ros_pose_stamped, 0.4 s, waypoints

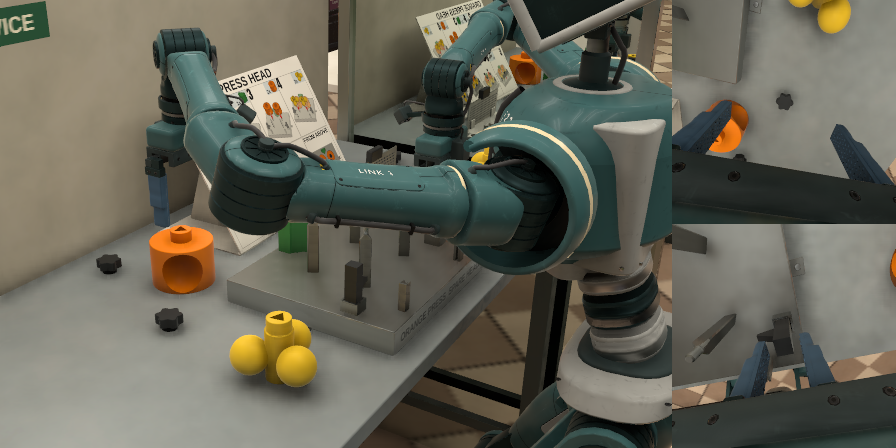R 285 -104 120, 0 0 -100, 0 -100 0, 35. L 481 296 209, 1 0 -100, 0 100 0, 110. Base. Camera -236 1103 644, 47 -79 -40, -86 -52 1
right_pose: {position: {x: 0.2851, y: -0.1042, z: 0.1199}, orientation: {x: -1.000, y: 0.001, z: 0.001, w: 0.001}}
right_gripper: {position: 0.0348}
left_pose: {position: {x: 0.4808, y: 0.2961, z: 0.2091}, orientation: {x: 0.000, y: 1.000, z: -0.001, w: 0.003}}
left_gripper: {position: 0.1100}
base: {forward: 0.0000, left: 0.0000, turn_left: 0.000}

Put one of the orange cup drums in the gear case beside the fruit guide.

right_pose: {position: {x: 0.2937, y: -0.1622, z: 0.1518}, orientation: {x: -1.000, y: 0.013, z: 0.000, w: 0.001}}
right_gripper: {position: 0.0578}
left_pose: {position: {x: 0.4804, y: 0.2961, z: 0.2094}, orientation: {x: 0.000, y: 1.000, z: -0.001, w: 0.003}}
